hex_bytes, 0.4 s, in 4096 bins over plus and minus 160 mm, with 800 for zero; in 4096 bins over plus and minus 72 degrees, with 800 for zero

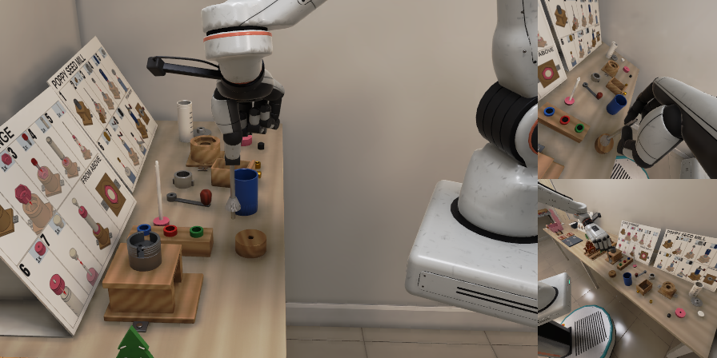R -51 398 868, 0 100 8, 5 -8 100, 0, tips 24 53 154, 26 76 157, 9 64 89, -14 60 80, -31 60 72. Base. Camera 606, 1 45 89, 100 -2 0

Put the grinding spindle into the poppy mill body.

B5E4CD4DD7EF7F5868FFE800800800800800800800800800800800800800800800800800800
